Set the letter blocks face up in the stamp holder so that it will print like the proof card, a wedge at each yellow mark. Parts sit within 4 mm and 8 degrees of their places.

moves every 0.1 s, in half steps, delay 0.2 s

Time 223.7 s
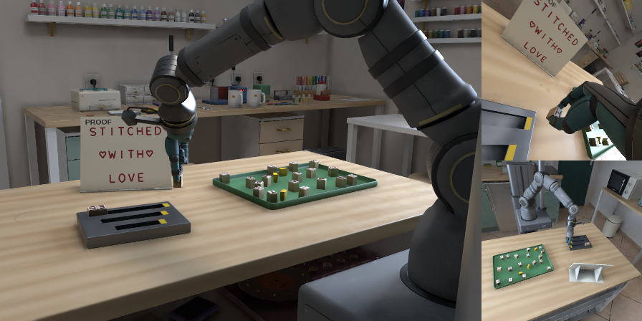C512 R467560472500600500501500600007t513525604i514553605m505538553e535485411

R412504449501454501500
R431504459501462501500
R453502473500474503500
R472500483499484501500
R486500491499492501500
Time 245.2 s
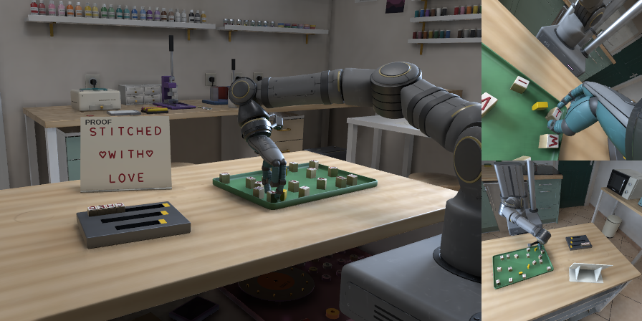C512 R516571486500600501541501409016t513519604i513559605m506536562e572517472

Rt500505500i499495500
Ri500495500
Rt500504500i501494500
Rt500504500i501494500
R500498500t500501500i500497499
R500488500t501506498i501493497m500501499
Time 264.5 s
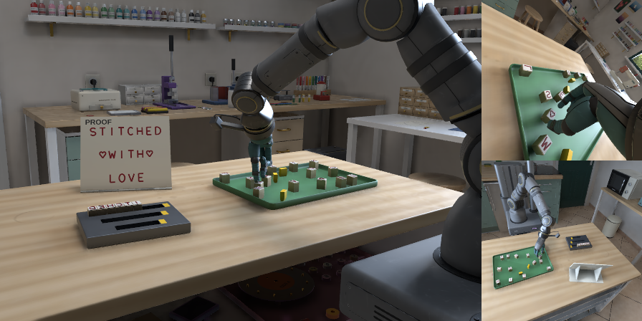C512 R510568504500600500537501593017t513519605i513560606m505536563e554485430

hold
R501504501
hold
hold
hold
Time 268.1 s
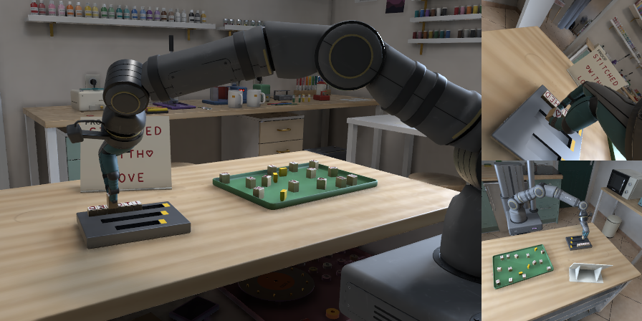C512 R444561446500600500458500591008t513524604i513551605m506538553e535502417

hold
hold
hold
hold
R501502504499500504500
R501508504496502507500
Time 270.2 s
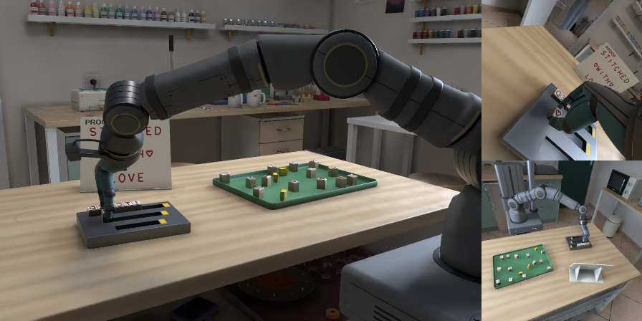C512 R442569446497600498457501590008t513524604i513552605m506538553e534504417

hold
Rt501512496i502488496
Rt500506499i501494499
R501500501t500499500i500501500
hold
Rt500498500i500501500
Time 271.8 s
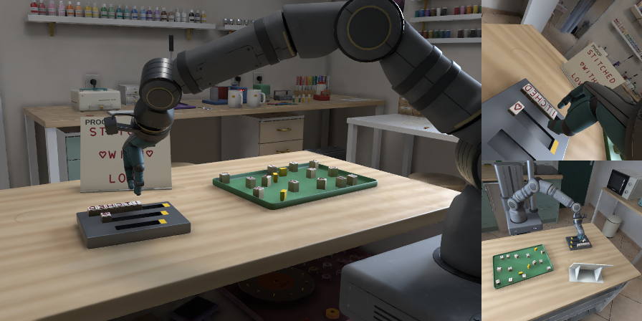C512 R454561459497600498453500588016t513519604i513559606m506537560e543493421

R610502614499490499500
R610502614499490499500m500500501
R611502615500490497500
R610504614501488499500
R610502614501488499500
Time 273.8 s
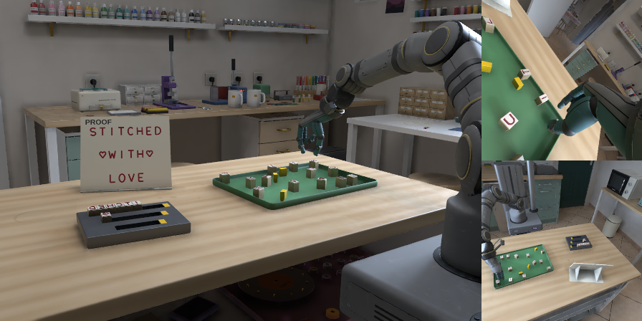C512 R547563556500600499427500569016t513519604i513559606m506536563e594500467

R516500518501498499500
R509500511
hold
hold
hold
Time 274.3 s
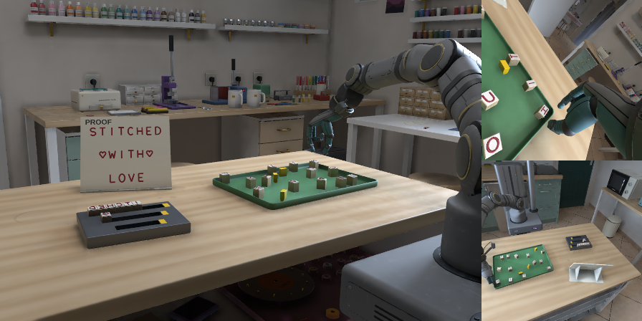C512 R553564562500600499426501567016t513519604i513559606m506536563e595508471

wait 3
R499498499
hold
hold
R500500500
hold
hold
R494504494
R487510490
R482518487
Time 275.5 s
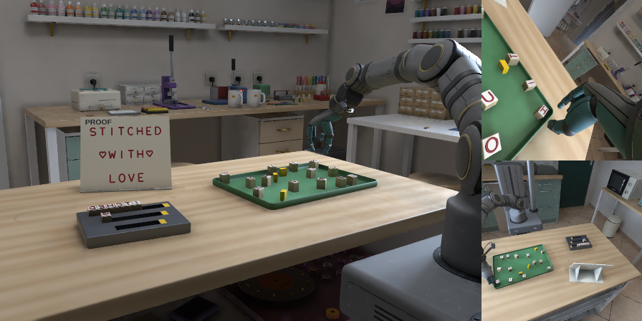C512 R553564562501600499426501567016t513519604i513559606m506536563e595508471

R482526487
R489528492
R496528496
R499522499
R500514500
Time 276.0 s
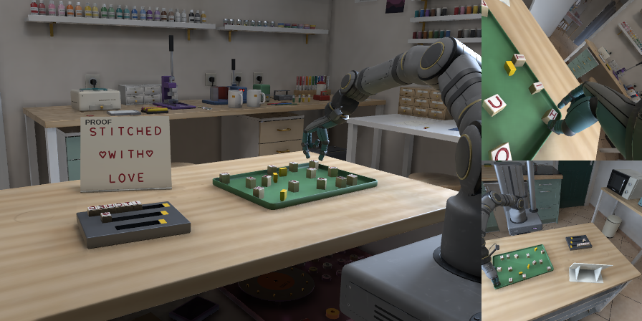C512 R549568559501600500426501567016t513519604i513559606m506536563e595507471

R500506500
hold
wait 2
R500500500t500504500i500494500
R500502500
Rt500504500i500494500
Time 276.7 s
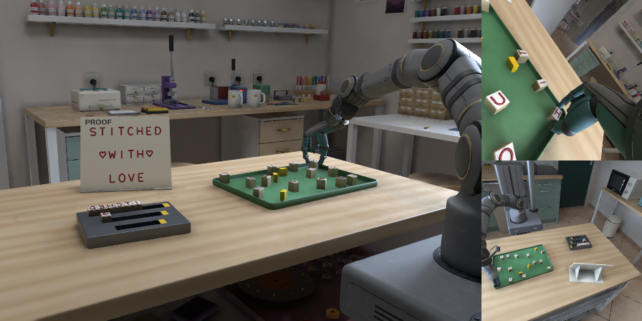C512 R549571559501600499426501567016t513519604i513559606m506536563e595507471

Rt500504500i500494499
Ri501494500
R500498500t500503499i500495498m500500499
R500488500t501508498i502491497m500500498
R500474500t501513496i502487495m500500497
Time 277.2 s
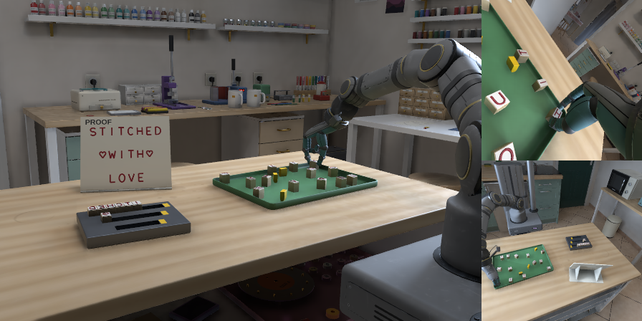C512 R549571559501600499426501567009t513523605i513553606m506536563e595508471

R499448499t501514496i502488496
R491430492t501514496i502487496m500500497
R467430465500504500500
R439444434500506500500m500500497
R413468403500510500500
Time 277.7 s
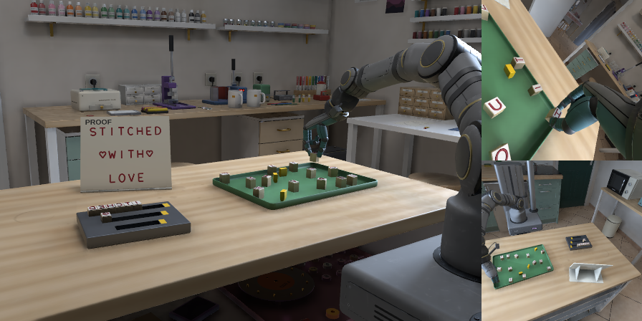C512 R549564559501600500426501567008t513524604i513551605m506537559e594505470

R398488387499510501500
R392500379499512501500m500500497
R389504379500512500500
R390504378500512500500
R390504378500512500500
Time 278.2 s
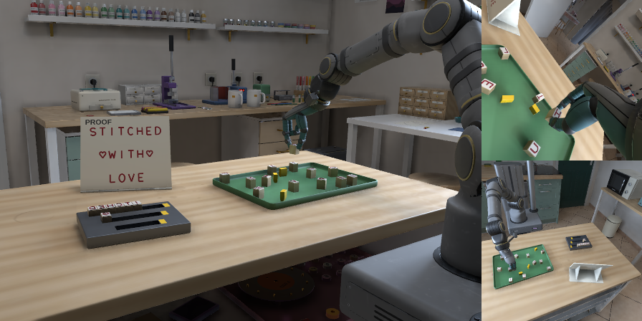C512 R531557540500600500431500572008t513524604i514551605m506537556e588488457

R389504379499512501500t502514496m500501499
R389504379499512501500
R389504379500512500500
R388504378500512500500
R388504378500512500500
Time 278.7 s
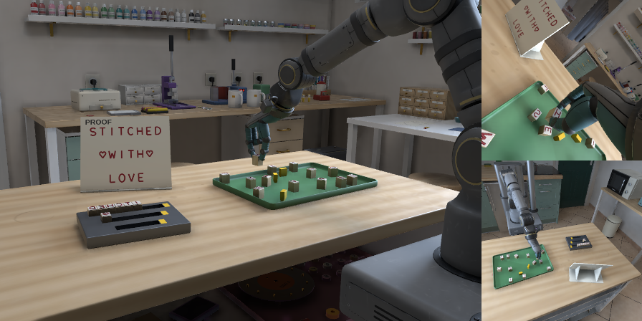C512 R507558513500600500438500578008t513524604i514551605m506537553e575480442

R388504378499512501500e445508459
R388504378499512501500
R389504379500512500500
R389506379500512500500
R389504379500512500500
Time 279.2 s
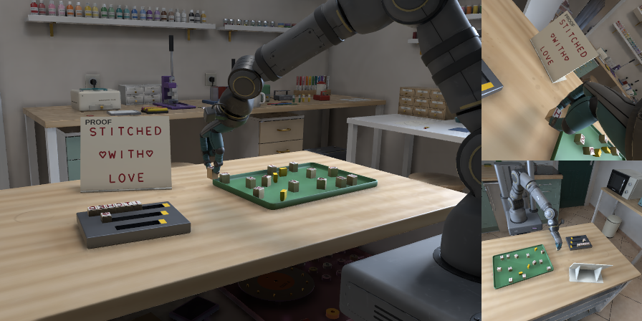C512 R483559487500600499445501583008t513524604i514551605m506538553e562480432

R389504379499512501500
R393504380500512503500
R407504397501510501500
R429504418500508500500
R452502447
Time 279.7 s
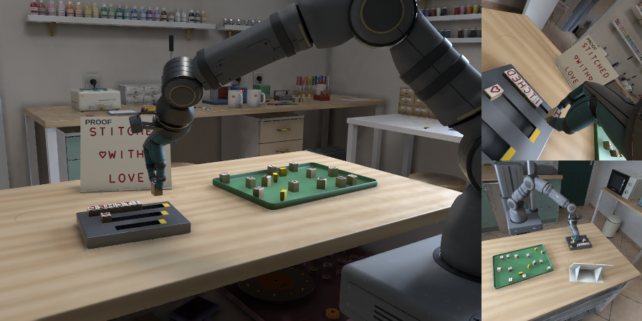C512 R458561460500600499453501588008t513524604i514551605m506538553e547489424

R470502465499502501500
R483500480
R490500490
hold
hold
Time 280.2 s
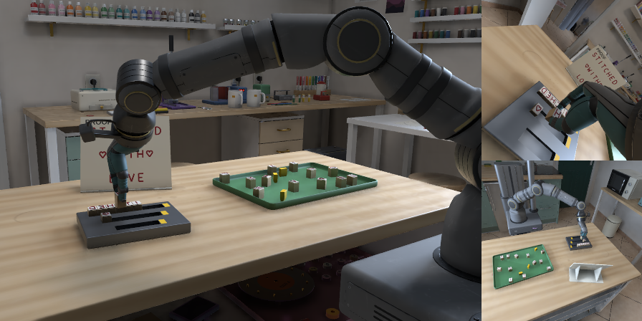C512 R447561448500600499456501590008t513524604i514551605m506538553e538498419

R501498501
hold
R501498501500502500500
Rt503514496m500500499
hold
R501500501
R500504503499500504500
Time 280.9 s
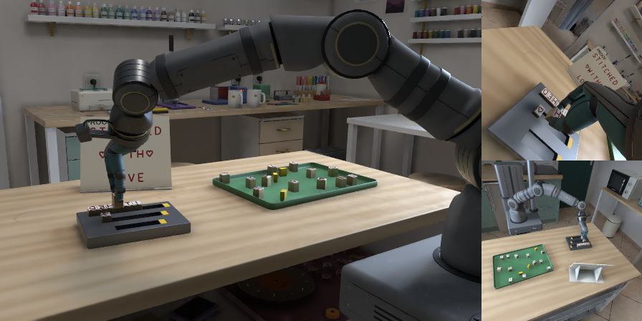C512 R447561447500600499457501590008t513524604i514551605m506538553e538499419

R500508506497502506500
R500510506497502506500
R500512503
R499512501
R499512501
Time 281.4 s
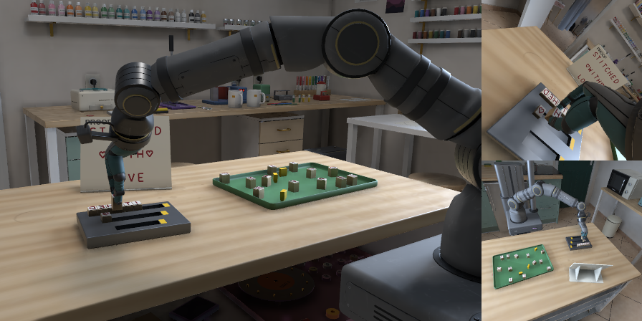C512 R446563448498600498457501590008t514524604i514551606m506538552e538498419

R499512501
R500514500
R500514500
R500512500
R501510501
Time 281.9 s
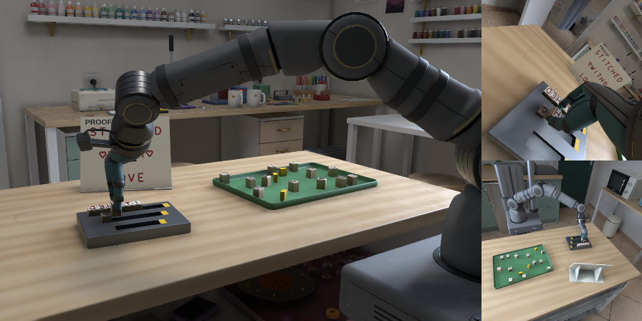C512 R446566448497600498458501591008t514524604i514551606m506538552e537499419

R500510500
R500510500
R499510499
R499508499
hold
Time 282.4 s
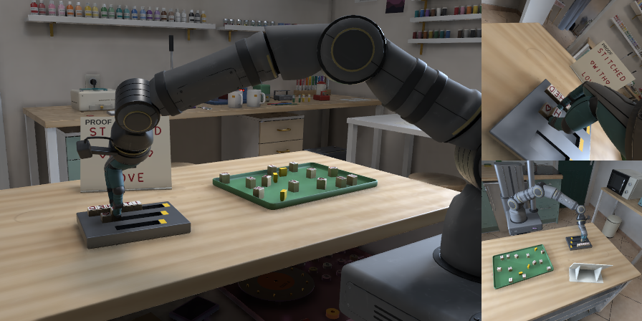C512 R446568447497600498458501591008t514524604i514551606m506538552e536500419

R500502500t501513496
hold
hold
R501500501t501507499i501493498
Rt501500500i500499500
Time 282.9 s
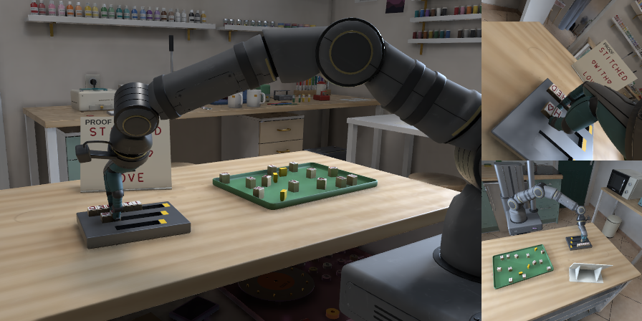C512 R445570447497600498457501591008t514524604i514551606m506538552e536501419

R501500501t500499500i500501500
R501498501t500499500i500502500
R501490501t500498500i500502500
R503476503t500497500i500502500
R507456510t500495500i500506500m500499504
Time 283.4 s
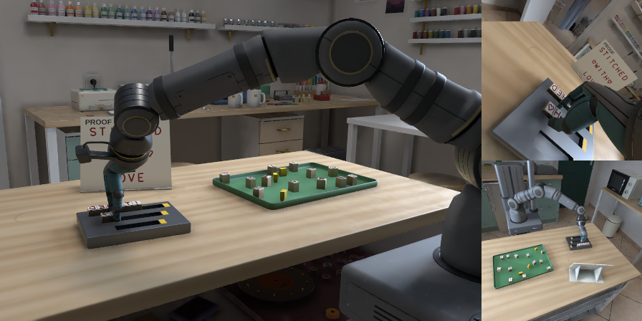C512 R445570447497600498457501591011t513522604i513553606m506538552e536501419

R519444521t500497500m500499505
R540456551501500496500t499499500i499504499m500500506
R564474580503500491500m500500505
R584492606506500489500m499500505
R594500618506500489500
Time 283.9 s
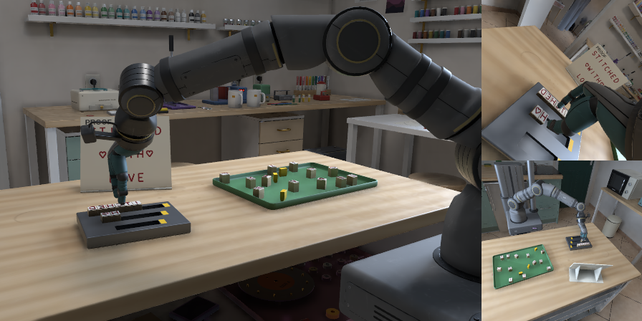C512 R448562451497600498457500590017t513518604i513559606m506537557e539497420

R598502622506500489500
R600504624506500489500m500500501
R600504624506498486500
R600504624506498486500
R600502624506500489500
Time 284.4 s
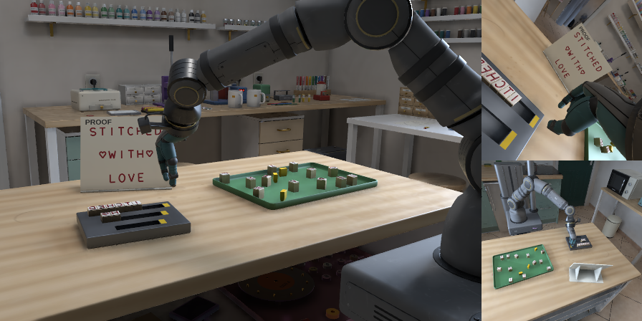C512 R467561475505600502457500590017t513519604i513560605m505536562e549488427

R598502622506500489500e534492542
R598504622506500489500
R598504622506500489500
R600504624507498487500
R600502624507498487500
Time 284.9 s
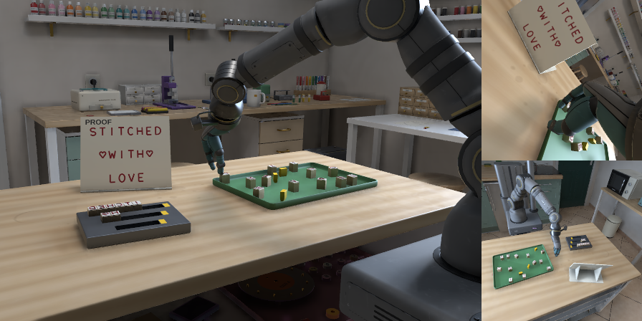C512 R489562502515599506457501590017t513519604i513560605m505536562e556486436

R600504624507498487500
R595504620506500489500
R583504604504500490500
R567502583504500493500
R546502556503500494500
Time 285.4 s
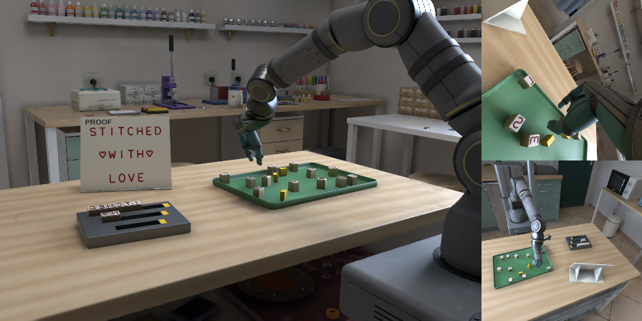C512 R510563529524597511456501590017t513519604i513560605m505536562e561488446

R530500535503500497500
R517500520
R510498513
hold
hold
